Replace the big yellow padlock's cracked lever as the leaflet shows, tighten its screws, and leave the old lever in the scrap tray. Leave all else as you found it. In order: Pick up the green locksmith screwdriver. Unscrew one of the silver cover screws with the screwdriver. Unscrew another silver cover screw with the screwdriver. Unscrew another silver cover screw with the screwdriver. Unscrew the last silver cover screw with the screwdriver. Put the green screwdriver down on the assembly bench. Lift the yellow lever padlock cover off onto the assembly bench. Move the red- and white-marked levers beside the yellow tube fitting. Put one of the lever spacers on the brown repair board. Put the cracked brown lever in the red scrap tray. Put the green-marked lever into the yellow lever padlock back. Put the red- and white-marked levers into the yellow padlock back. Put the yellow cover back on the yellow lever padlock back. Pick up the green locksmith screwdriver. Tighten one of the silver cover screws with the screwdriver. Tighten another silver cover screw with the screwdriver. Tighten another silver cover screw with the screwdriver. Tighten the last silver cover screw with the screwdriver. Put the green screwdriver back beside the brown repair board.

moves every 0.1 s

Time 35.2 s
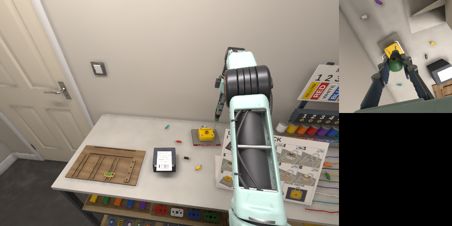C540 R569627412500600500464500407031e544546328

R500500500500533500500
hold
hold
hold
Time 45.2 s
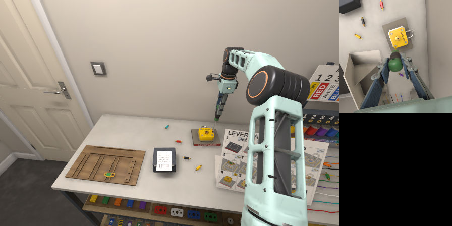C540 R569627412500600500516500599031e560546325

R500499500499556500500
R500500500500556500500
R500500500500555500500
R501499500500555500500
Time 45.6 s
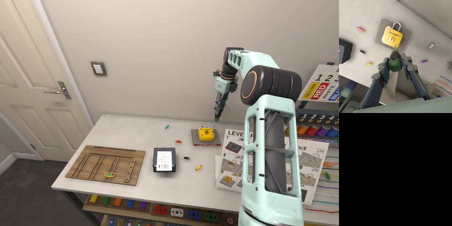C540 R569627412500600500585500553031e556545325

R500499500500554500500
R500500499499556500500
R500500500499555500500
R500500500500554500500
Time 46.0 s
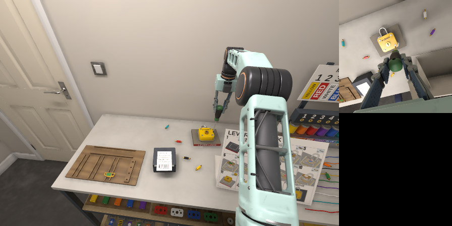C540 R569627412500600499596500473031e552546326

R500500500500555500500
R500499500500555500500
R500500500500555500500
R500500500500555500500
